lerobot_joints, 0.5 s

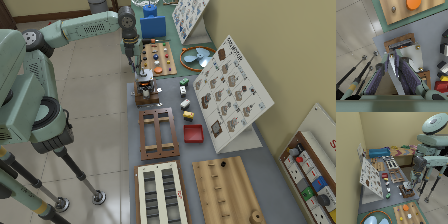R joints -108 111 79 103 67 96 -69, 511 372 130, 0 0 -100, 95 -33 0, 14. Torso joints 552. Base. Camera 571 -477 770, 6 66 -75, 99 -14 -4
{"j1.pos": -108.0, "j2.pos": 110.9, "j3.pos": 78.6, "j4.pos": 102.7, "j5.pos": 66.9, "j6.pos": 95.9, "j7.pos": -69.1, "grip.pos": 12, "t1.pos": 552.0, "forward.pos": 0.0, "left.pos": 0.0, "turn_left.pos": 0.0}

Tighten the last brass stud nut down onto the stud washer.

{"j1.pos": -108.0, "j2.pos": 112.3, "j3.pos": 79.7, "j4.pos": 102.6, "j5.pos": 65.8, "j6.pos": 94.5, "j7.pos": -79.7, "grip.pos": 5, "t1.pos": 552.1, "forward.pos": 0.0, "left.pos": 0.0, "turn_left.pos": 0.0}
